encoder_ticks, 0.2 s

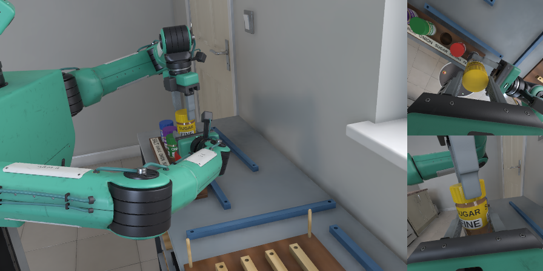R joints 85 3 -104 84 13 41 -112, 426 283 200, -53 85 -1, 85 53 -1, 52. L joints 95 61 -71 127 106 -107 -64, 432 273 265, 1 1 -100, 74 -68 0, 52. Torso joints 536. Base. Camera 698 -781 639, -19 91 -38, 98 17 -9
3015,2077,868,3009,2192,2511,779,52,3134,2742,1236,3490,3251,830,1318,52,536,0,0,2048

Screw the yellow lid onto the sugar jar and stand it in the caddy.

3015,2077,869,3009,2191,2512,777,46,3122,2742,1248,3489,3250,822,994,43,536,0,0,2048
